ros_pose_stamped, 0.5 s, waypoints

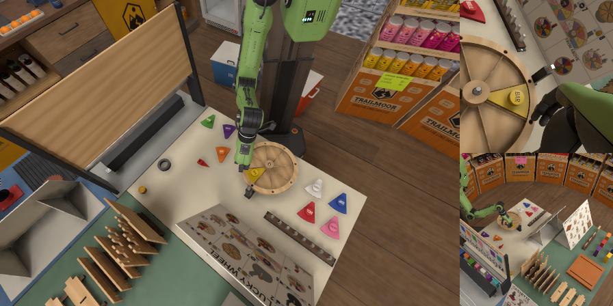R 492 -254 90, -31 -11 -94, 94 -17 -29, 48, tips 15 15 124, 24 79 126, 6 79 125, -10 40 67. Base. Camera 860 -266 849, -46 -5 -89, 1 100 -6
pose: {position: {x: 0.4919, y: -0.2544, z: 0.0895}, orientation: {x: -0.750, y: -0.640, z: 0.157, w: 0.057}}
gripper: {position: 0.0481}
thumb: {thumb_x: 0.0150, thumb_y: 0.0154, thumb_z: 0.1242}
index: {index_x: 0.0236, index_y: 0.0786, index_z: 0.1256}
middle: {middle_x: 0.0063, middle_y: 0.0786, middle_z: 0.1247}
ring: {ring_x: -0.0098, ring_y: 0.0402, ring_z: 0.0665}
base: {forward: 0.0000, left: 0.0000, turn_left: 0.000}

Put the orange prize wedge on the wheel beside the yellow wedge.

pose: {position: {x: 0.4370, y: -0.3308, z: 0.0628}, orientation: {x: -0.908, y: -0.418, z: 0.031, w: 0.019}}
gripper: {position: 0.0483}
thumb: {thumb_x: 0.0152, thumb_y: 0.0148, thumb_z: 0.1242}
index: {index_x: 0.0235, index_y: 0.0789, index_z: 0.1260}
middle: {middle_x: 0.0063, middle_y: 0.0786, middle_z: 0.1246}
ring: {ring_x: -0.0098, ring_y: 0.0404, ring_z: 0.0662}
